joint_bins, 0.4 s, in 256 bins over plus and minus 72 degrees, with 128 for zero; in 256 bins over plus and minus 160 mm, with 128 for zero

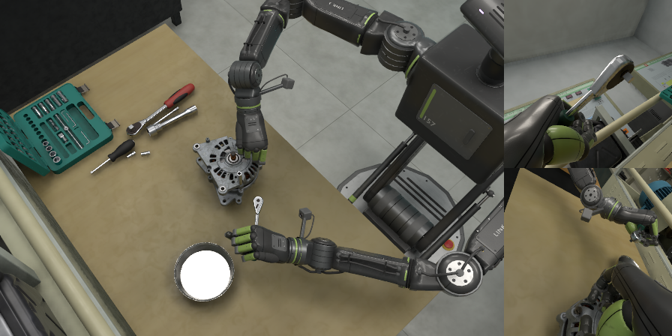R joints 90 77 -88 107 109 -59 -34, 440 -301 870, 2 0 -100, 52 85 1, 9, tips 17 30 106, 18 64 107, 7 44 74, -10 40 66, -21 39 59. L joints 70 7 -91 64 104 33 -36, 665 -146 913, 74 -58 -34, -22 28 -94, 0, tips 26 -67 106, 21 -44 62, 5 -40 64, -10 -36 59, -18 -33 50. Torso joints 299. Camera 855 181 1968, -30 -37 -88, -76 65 -1

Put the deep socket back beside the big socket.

127 128 128 128 128 129 128 24 128 128 128 128 128 128 128 128 128 128 128 128 128 128 128 128 128 128 128 128 128 128 0 128 128 128 128 128 128 128 128 128 128 128 128 128 128 128 128
